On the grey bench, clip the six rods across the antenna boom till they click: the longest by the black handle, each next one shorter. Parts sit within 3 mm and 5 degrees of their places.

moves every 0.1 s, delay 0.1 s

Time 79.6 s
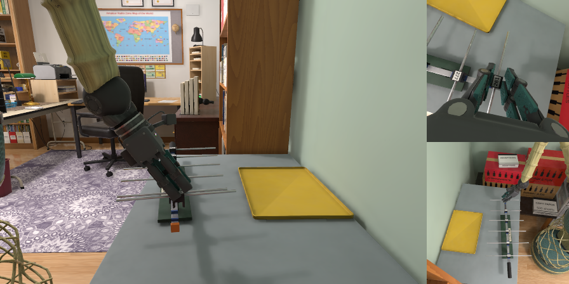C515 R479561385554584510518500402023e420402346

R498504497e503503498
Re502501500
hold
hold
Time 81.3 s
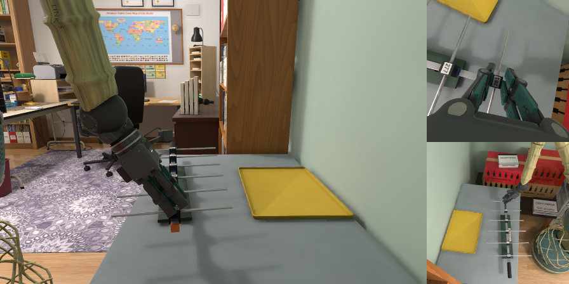C515 R477570382553584508516499401023e427408344

R499508500
R500500500
hold
R500500500500500500500
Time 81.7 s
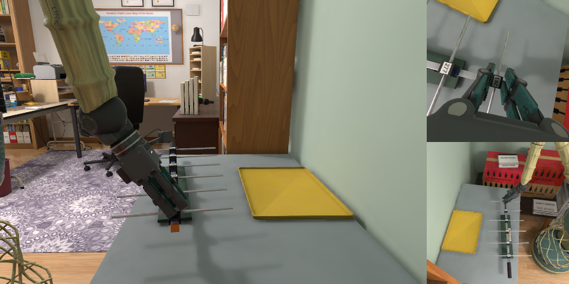C515 R477570382554584508516500401023e428408343

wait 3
R500499501
hold
hold
R500499500500500500521
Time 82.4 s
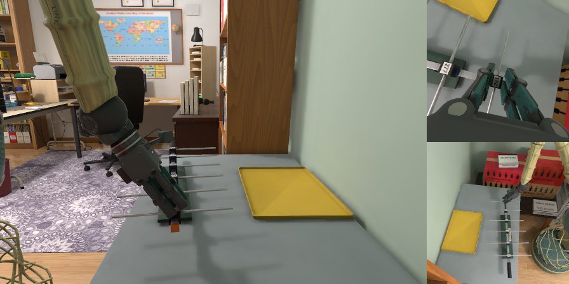C515 R477570382553584509516500401023e427408343

hold
hold
hold
R499498501
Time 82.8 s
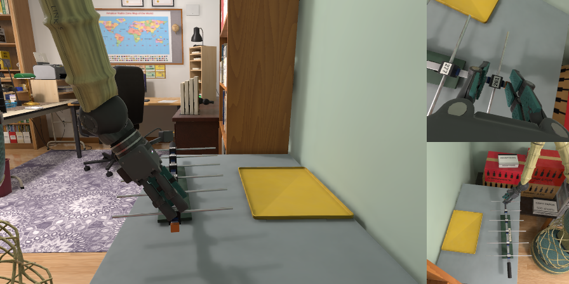C515 R478570382553584509516500401044e427408343

R499496501
R500489501
R502479502
R505469505
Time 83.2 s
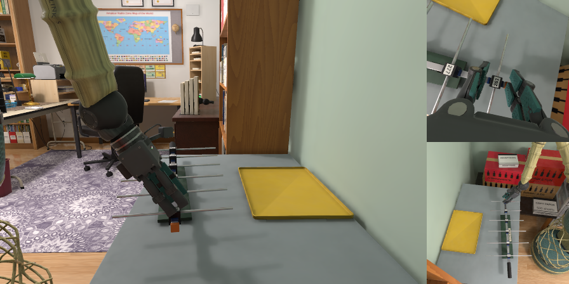C515 R478567382553584509516500401044e425406343

R509463510e468470530
R513462513500500500516
R514464514
R512472511
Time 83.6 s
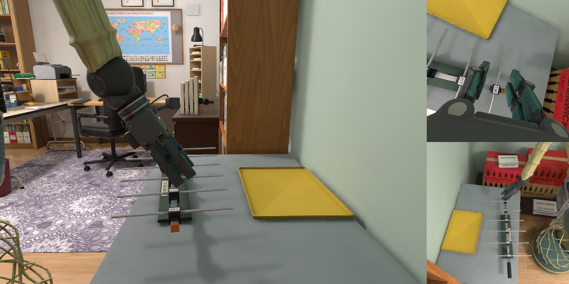C515 R482551387553584509516500401049e412394354

R507484506
R503493503
hold
hold
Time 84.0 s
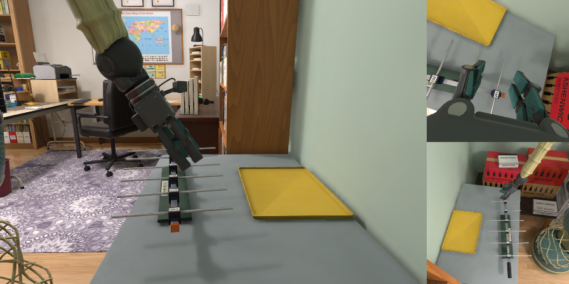C515 R485545389553584509516500401060e405389362

hold
hold
hold
hold
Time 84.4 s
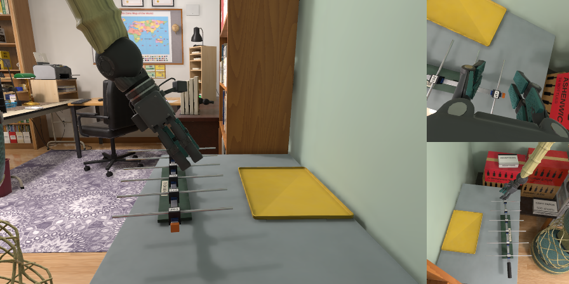C515 R485545389553584509516500401060e405389362

hold
hold
hold
hold
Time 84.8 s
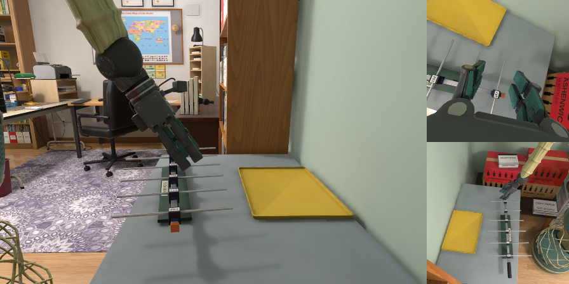C515 R485545389553584509516500401060e405389362

done
